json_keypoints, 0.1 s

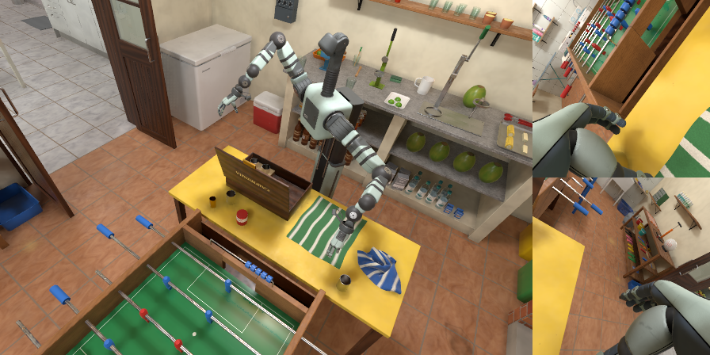R 519 -246 319, 0 0 -100, 100 0 0, 81, tips 13 -10 103, 18 89 104, 3 90 105, -11 90 102. L 295 650 124, -6 0 -100, -85 -53 5, 63, tips 13 -2 105, 20 -77 105, 5 -77 106, -8 -34 55. Base. Camera 933 1158 1281, -32 -63 -71, -92 37 8
{"right": {"points": [519.1, -246.1, 439.0, 468.7, -246.3, 319.0, 569.3, -246.2, 318.9], "thumb": [12.5, -10.3, 103.3], "index": [17.8, 89.0, 104.3], "middle": [3.3, 89.6, 105.3], "ring": [-10.6, 89.9, 102.2]}, "left": {"points": [302.6, 650.6, 243.7, 259.9, 628.6, 126.2, 330.1, 672.3, 121.7], "thumb": [12.9, -1.6, 104.5], "index": [19.6, -76.9, 105.3], "middle": [5.1, -77.2, 105.7], "ring": [-8.2, -33.6, 55.1]}, "base": [0.0, 0.0, 0.000]}

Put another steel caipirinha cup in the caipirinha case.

{"right": {"points": [519.0, -246.3, 438.8, 468.7, -246.4, 318.8, 569.3, -246.3, 318.8]}, "left": {"points": [301.4, 701.4, 238.9, 266.1, 674.7, 120.0, 328.5, 728.7, 118.0], "thumb": [12.9, -1.9, 104.5], "middle": [4.8, -77.9, 105.6], "ring": [-8.2, -33.7, 54.7]}}
